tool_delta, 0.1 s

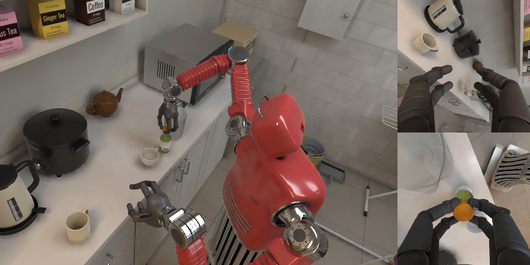R -9 933 1105, -1 100 0, 58 1 -82, 13, tips 20 -14 145, 18 15 144, -18 16 145, -18 -17 144. L -72 762 566, -63 41 66, 3 -84 55, 44, tips 18 30 147, 18 -30 147, -18 -30 147, -18 30 147. Camera 1080, 10 64 76, 99 -16 0

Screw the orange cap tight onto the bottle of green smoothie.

R500499517499501527487t498521489i502469484m502467482r502533483 L501500503500500500501t500500500i500500500m500500500r500500500
